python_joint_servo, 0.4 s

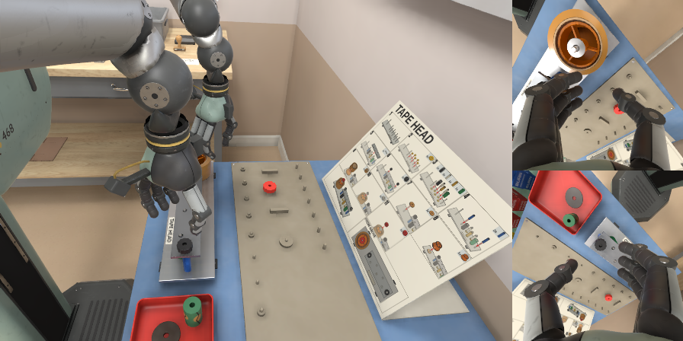R joints 136 38 -117 128 -71 29 41, 416 -173 190, 1 0 -100, -70 71 0, 61, tips 0 -40 145, 23 39 146, 0 39 147, -23 39 146. L joints 121 29 -117 113 -69 21 31, 484 129 124, 0 -1 -100, 78 63 -1, 45, tips 0 32 145, 23 -31 147, 0 -31 147, -23 -31 147. Torso joints 712. Base. Camera 476 -539 583, 14 77 -63, 99 -12 7
right.servo_j([2.370, 0.671, -2.043, 2.235, -1.239, 0.504, 0.722])
right.gripper.move(0.061)
right.move_thumb(0.000, -0.040, 0.145)
right.move_index(0.023, 0.039, 0.146)
right.move_middle(0.000, 0.039, 0.147)
right.move_ring(-0.023, 0.039, 0.146)
left.servo_j([2.116, 0.499, -2.041, 1.965, -1.202, 0.367, 0.533])
left.gripper.move(0.045)
left.move_thumb(0.000, 0.032, 0.145)
left.move_index(0.023, -0.031, 0.147)
left.move_middle(0.000, -0.031, 0.147)
left.move_ring(-0.023, -0.031, 0.147)
torso.move(0.712)
base.move(0.000, 0.000, 0.000)

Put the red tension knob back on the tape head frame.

right.servo_j([2.372, 0.673, -2.042, 2.237, -1.240, 0.507, 0.722])
right.move_middle(0.000, 0.040, 0.147)
right.move_ring(-0.023, 0.039, 0.147)
left.servo_j([1.949, 0.358, -2.020, 1.620, -1.234, 0.341, 1.148])
left.gripper.move(0.047)
left.move_thumb(0.000, 0.034, 0.145)
left.move_index(0.023, -0.032, 0.146)
left.move_ring(-0.023, -0.032, 0.147)
torso.move(0.711)
